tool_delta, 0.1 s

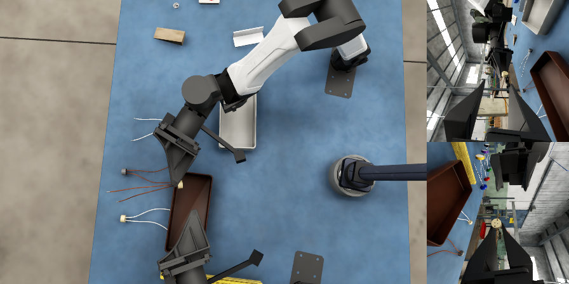R -77 779 59, -53 7 -85, 13 -98 -16, 16. L -37 756 -14, -33 7 94, -8 99 -11, 49. Camera 915, 0 98 18, 100 0 0

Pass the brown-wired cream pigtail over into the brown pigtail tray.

R512511489492503509498 L525499503505505501501
